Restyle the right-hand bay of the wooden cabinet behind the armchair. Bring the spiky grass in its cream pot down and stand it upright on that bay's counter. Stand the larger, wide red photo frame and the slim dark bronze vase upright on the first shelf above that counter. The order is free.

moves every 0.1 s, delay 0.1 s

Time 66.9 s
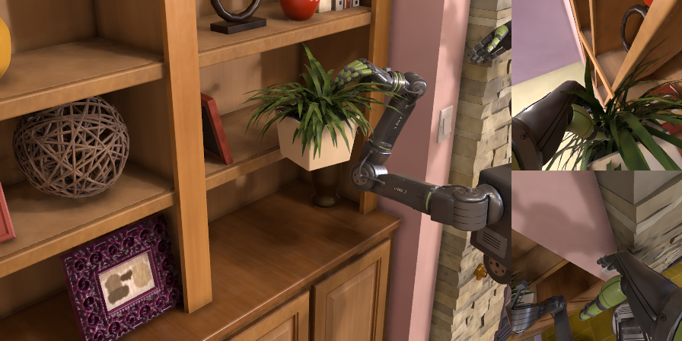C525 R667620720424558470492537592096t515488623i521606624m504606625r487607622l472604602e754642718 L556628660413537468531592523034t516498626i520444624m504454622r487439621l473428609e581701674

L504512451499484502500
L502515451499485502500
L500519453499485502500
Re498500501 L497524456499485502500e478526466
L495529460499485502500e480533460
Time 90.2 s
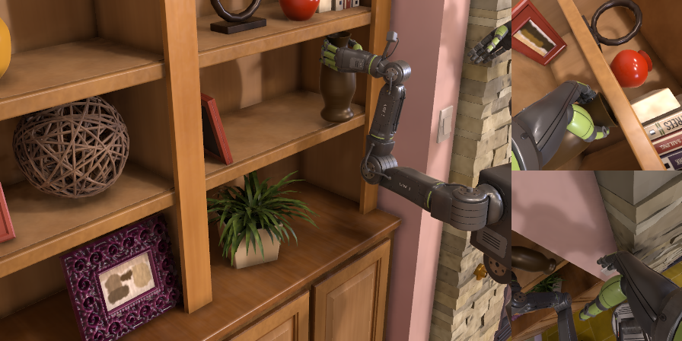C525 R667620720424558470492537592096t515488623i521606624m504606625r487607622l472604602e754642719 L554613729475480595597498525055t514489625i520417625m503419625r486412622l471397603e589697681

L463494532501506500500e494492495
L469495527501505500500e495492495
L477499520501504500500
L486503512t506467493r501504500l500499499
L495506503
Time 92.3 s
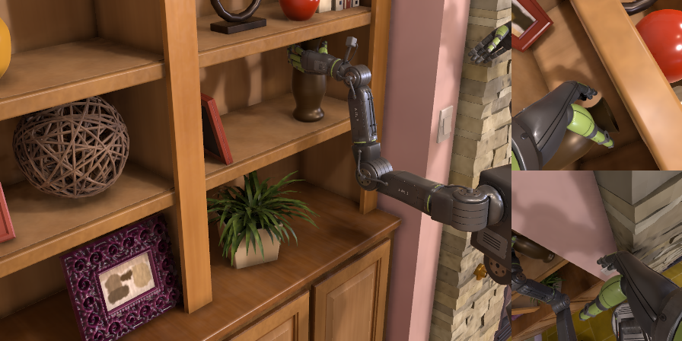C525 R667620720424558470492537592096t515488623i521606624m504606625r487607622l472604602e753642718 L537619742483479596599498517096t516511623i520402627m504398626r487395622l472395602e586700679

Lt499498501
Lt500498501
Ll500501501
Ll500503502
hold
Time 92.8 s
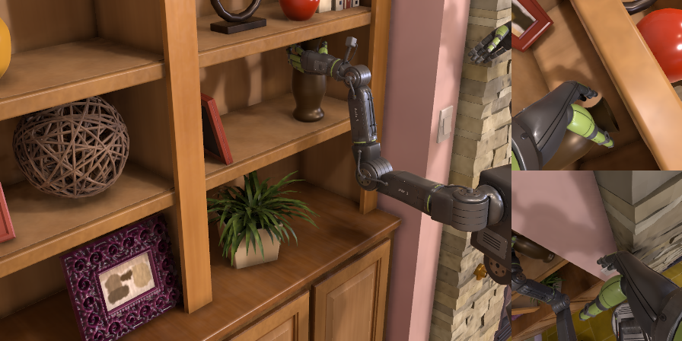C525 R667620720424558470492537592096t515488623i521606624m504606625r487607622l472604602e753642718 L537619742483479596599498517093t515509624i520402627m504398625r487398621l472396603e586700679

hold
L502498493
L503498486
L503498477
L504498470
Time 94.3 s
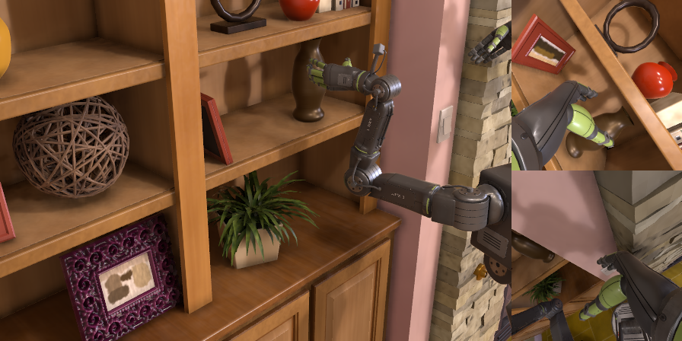C525 R667620720424558470492537592096t515488623i521606624m504606625r487607622l472604602e754642719 L552621697483497599599500517093t515509624i520402627m504398625r487398621l472398604e575697667

L511501475494500500500
L508501484496500500500
L505500493
hold
hold
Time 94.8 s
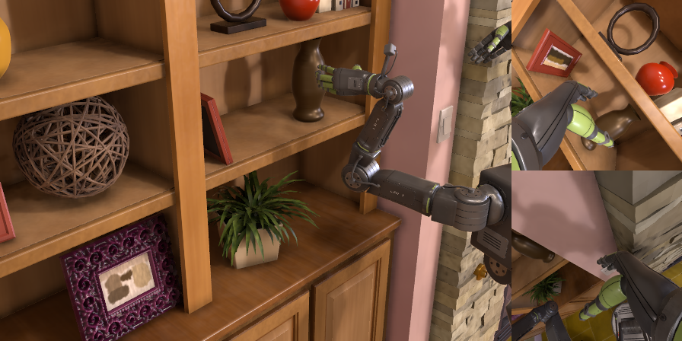C525 R667620720424558470492537592096t515488623i521606624m504606625r487607622l472604602e754642719 L556623690483504598599500517093t515509624i520402627m504398625r487398621l472398604e573693664

hold
hold
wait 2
L502498498e497500496
hold
hold
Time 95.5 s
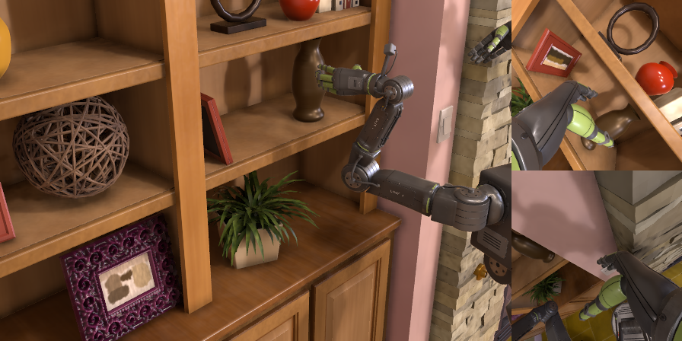C525 R667620720424558470492537592096t515488623i521606624m504606625r487607622l472604602e754642719 L556622690483504598599500517093t515509624i520402627m504398625r487398621l472398604e572693663

hold
hold
hold
hold
hold
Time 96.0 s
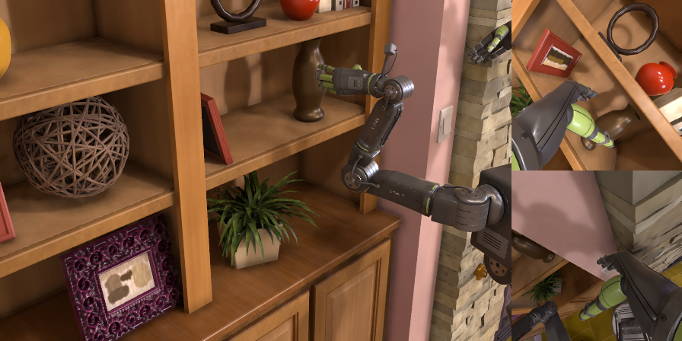C525 R667620720424558470492537592096t515488623i521606624m504606625r487607622l472604602e754642718 L556622690483504598599500517093t515509624i520402627m504398625r487398621l472398604e573693663

L501499499
hold
hold
hold
hold
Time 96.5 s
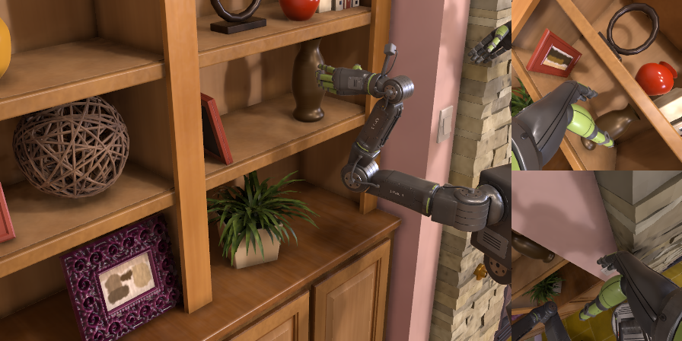C525 R667620720424558470492537592096t515488623i521606624m504606625r487607622l472604602e754642718 L556622690483504598599500517093t515509624i520402627m504398625r487398621l472398604e573693663

done
